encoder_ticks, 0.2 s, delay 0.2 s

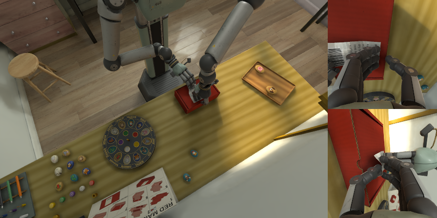R joints 12 29 -85 120 70 -33 10, 450 -22 109, 91 24 -34, 35 -1 93, 4, tips 0 -10 144, 23 3 144, 0 11 147, -23 3 144. L joints 99 -1 -124 79 -56 9 -7, 560 -23 95, 10 -1 -100, 100 1 10, 13, tips 0 16 145, 23 -14 146, 0 -14 146, -23 -14 146. Torso joints 772. Base. Camera 798 -362 976, -31 13 -94, 48 88 -4
2180,2383,1077,3409,2839,1668,2159,4,0,-10,144,23,3,144,0,11,147,-23,3,144,3169,2035,636,2948,1406,2150,1965,13,0,16,145,23,-14,146,0,-14,146,-23,-14,146,772,0,0,2048

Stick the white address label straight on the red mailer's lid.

2177,2384,1076,3414,2842,1668,2153,18,0,-19,145,23,16,147,0,16,147,-23,15,146,3160,2032,631,2945,1410,2145,1965,20,0,16,145,23,-22,149,0,-22,149,-23,-21,148,771,0,0,2048
